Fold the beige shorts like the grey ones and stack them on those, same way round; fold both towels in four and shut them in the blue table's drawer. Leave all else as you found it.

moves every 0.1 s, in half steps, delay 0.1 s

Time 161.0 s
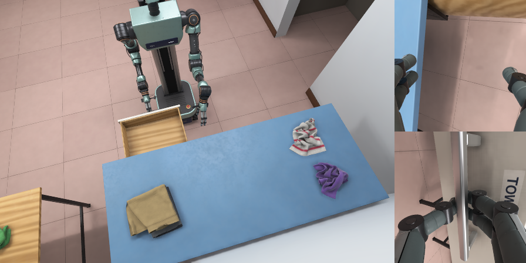C566 R386900473523551417514414451000t500494644i512504646m488505645e356830587 L492860437485589457466536587109t500564646i512438647m488437647e483829537

Rt500492500i500510500m500508500
Rt500480501i500520500m500519501
R500498502t500478502i500527500m500526501
Ri500517500m500518501
Ri500507500m500508500
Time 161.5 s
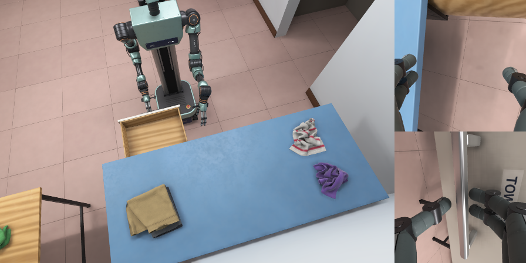C566 R386900473523550417514414451030t500476645i512523646m488523646e356829588 L492860437485589457466536587109t500564646i512438647m488437647e483829537

R499496504m500501500
R495490519502502500500
R491484534506500501500
R491474538512500502500
R494460531515500504500
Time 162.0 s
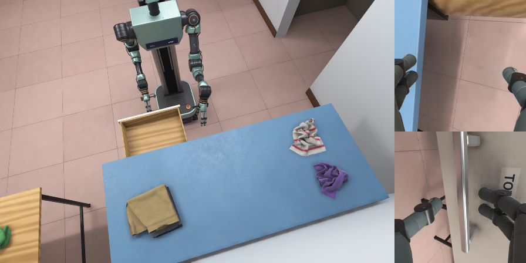C566 R384898477523553418514415449045t500468645i512530646m488531646e354826592 L492860437485589457466536587109t500564646i512438647m488437647e483829537

R498444516521500505500
R501434504523500507500
R502426498525500508500
R502422498525500508500
R505424495525500506500 L500496502502500498500
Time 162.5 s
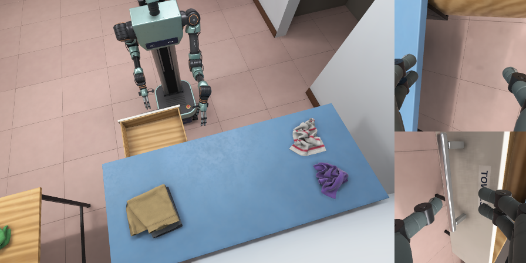C566 R384885480519568429518426435045t500468645i512530646m488531646e355824596 L492860437485589457466536587109t500564646i512438647m488437647e483829537

R510426486523500505500 L500494502504502497500
R518428471521500505500 L502490500506502497500
R522430458521500505500 L506488499507502495500
R526436446521500505500 L508486499507502495500
R530444439521500505500 L508486499507502495500
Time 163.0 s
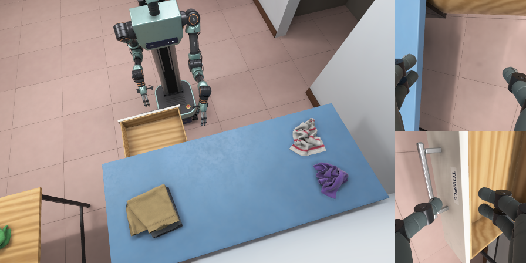C566 R387867475515581444521442422045t500468645i512530646m488531646e365831585 L492859437486591461468533589109t500564646i512438647m488437647e483827534

R529456437519500503500 L508488503507502495500
R525470438519500503500 L507488503505502495500
R523482438518500501500 L507492505506502497500
R523486434516502500500 L507492505506502497500
R524490432516502498500 L509494507506500497500
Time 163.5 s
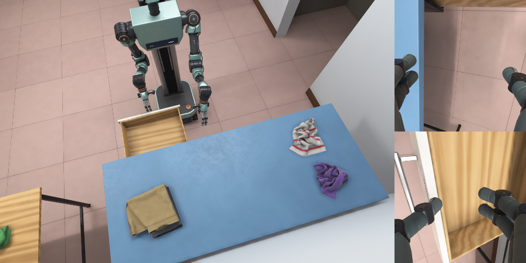C566 R395857459513590458523456413045t500468645i512530646m488531646e376839554 L494856437489593466471529591109t500564646i512438647m488437647e483825531

R524492430516500498500 L507494507504500497500
R526492426516500498500 L507496509504500497500
R524494426514500498500 L508496511506502497500
R526494426512500498500 L508496511506502497500
R522496432512500498500 L508496511504500497500
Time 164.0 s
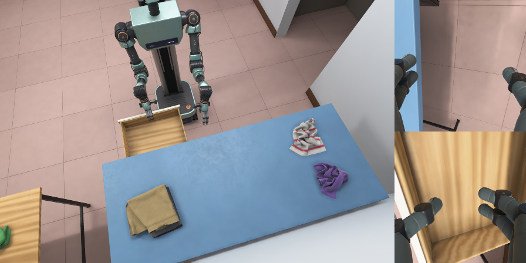C566 R401856440513595471522469408045t500468645i512530646m488531646e378836526 L497856439491595471472526592109t500564646i512438647m488437647e485824530

R520494443510500499500 L505496509502500498500
R514496460506500499500 L505498507502500498500
R507498481502500500500
hold
hold
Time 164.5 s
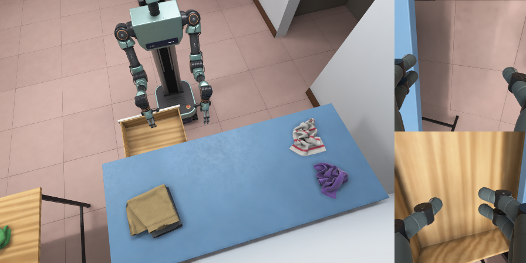C566 R406855427514597479522476405045t500468645i512530646m488531646e380829511 L498856440493596473473524593109t500564646i512438647m488437647e485824530

hold
R500492502 L498494502
R500482502e500482498 L500482502e502482498
R500468502e500466498 L500468502e502464498
R498454502e500454498 L500452502e502452498
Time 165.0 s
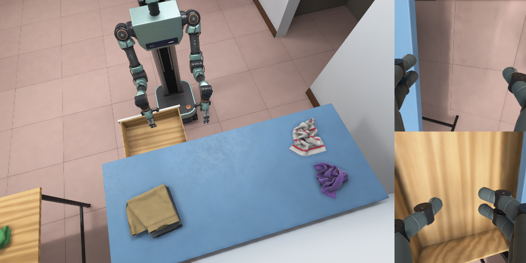C566 R406853427514597479522476405045t500468645i512530646m488531646e380826511 L498853440493596473473524593109t500564646i512438647m488437647e485821530

R499444504e499452494 L499444504e501450496
R500442502e501452492 L498442502e501450494
R500448500e501452494 L498448502e501452496
R500456502e499454496 L500456502e502454498
R498456502e500454498 L500456502e502454498
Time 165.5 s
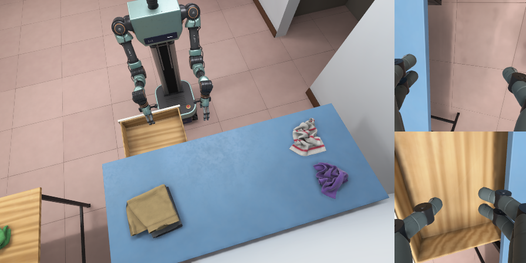C566 R406840427514597478522476405045t500468645i512530646m488531646e380814510 L498840441493596473473524593109t500564646i512438647m488437647e485809530

R499454504e500454498 L500454502e501454496
R498454502e499454496 L498454502e501452496
R500456502e499454496 L498454502e501454496
R500456502e500454498 L500456502e502454498
R500464502e500456500 L500464502e502456500
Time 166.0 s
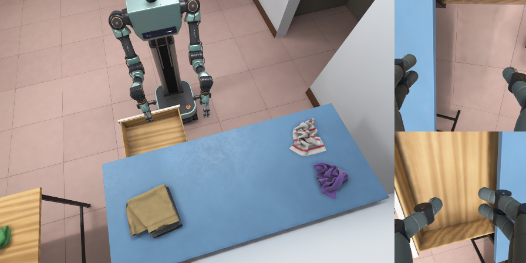C566 R406830427514597479522476405045t500468645i512530646m488531646e380805510 L498830440493596473473524593109t500564646i512438647m488437647e485800530

R500480502e498470500 L500482502e502470500
hold
hold
L500496502
hold
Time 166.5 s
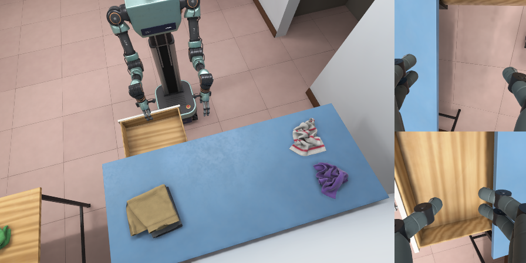C566 R406826427514597479522476405045t500468645i512530646m488531646e380799511 L498826440493596473473524593109t500564646i512438647m488437647e485794530

hold
B501501500
B503504500
B505509500
R502498502 B508514501
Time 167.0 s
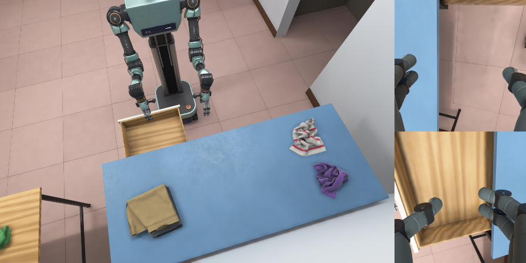C566 R406825427514597478522476405045t500468645i512530646m488531646e380799511 L498825440493596473473524593109t500564646i512438647m488437647e486794530

L504500501 B511519501
B515523501
B517528501
B520532502
B522536502
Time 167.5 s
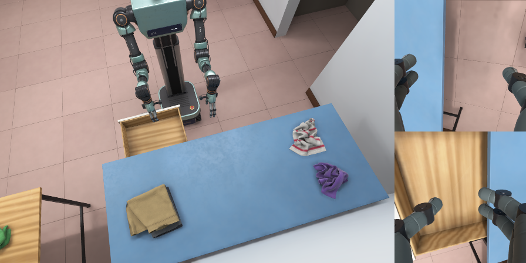C566 R420825423514597479522476406045t500468645i512530646m488531646e396799506 L512825436493596473472524593109t500564646i512438647m488437647e501794526

B524540502
B526544502
B529548503
B531551503
B532553503
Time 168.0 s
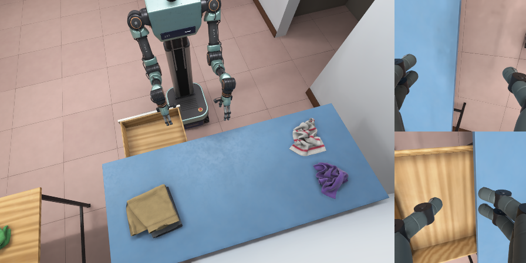C566 R443825417514597479523476406045t500468645i512530646m488531646e416800500 L535825431493596473472524593109t500564646i512438647m488437647e521794520

B534557503
B536559503
B537561503
B539563503
B539565503
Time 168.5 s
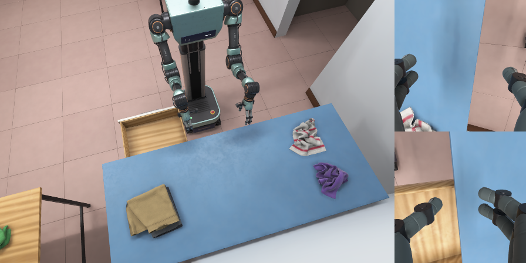C566 R481825406515597479524476406045t500468645i512530646m488531646e457800488 L573825421494596473471524592109t500564646i512438647m488437647e562794509

B540566503
B541567504
B541567504
B541568504
B541568503
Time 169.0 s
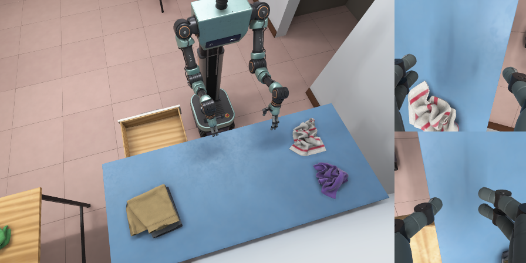C566 R518825396515597479525476406045t500468645i512530646m488531646e488800479 L609826412494596473469524592109t500564646i512438647m488437647e593794502

B540566503
B540567503
B539565503
B539564504
B537561504
